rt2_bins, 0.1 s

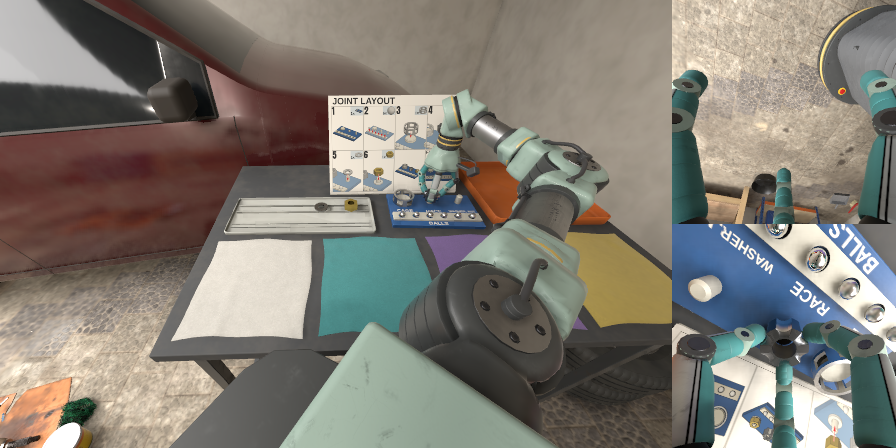R 227 -738 48, 1 0 -100, 73 68 1, 40, tips 0 -29 146, 26 14 146, -23 14 146. L 336 390 171, 0 0 -100, 0 -100 0, 142, tips 0 82 147, 71 -41 147, -71 -41 147. Base. Head -52 42. Camera 74 -67 483, 46 -58 -67, -79 -62 0

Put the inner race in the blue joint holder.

0 128 128 125 128 128 128 209 128 128 128 128 128 128 128 128 128 128 128 128 128 128 128 0 128 128 128 128 128 128 128 128 128 128 128 128 128 128
